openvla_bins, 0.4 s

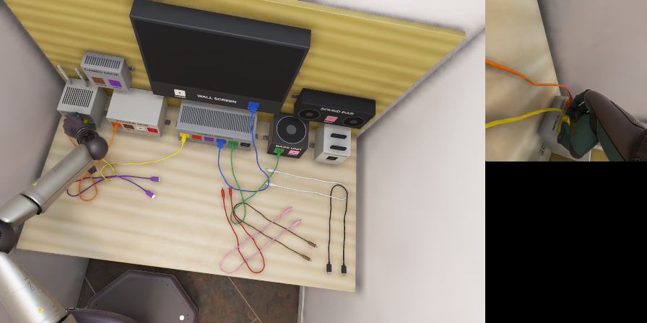R -566 -140 1149, -1 -45 89, -98 -15 -9, 3, tips 19 34 106, 18 59 108, 7 45 63, -10 43 56, -22 42 50. Base. Camera 1158, 11 -31 -94

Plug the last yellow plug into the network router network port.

129 126 129 125 129 130 0 128 128 128 128 128 128 128 128 128 128 128 128 128 128 128 128 128 128
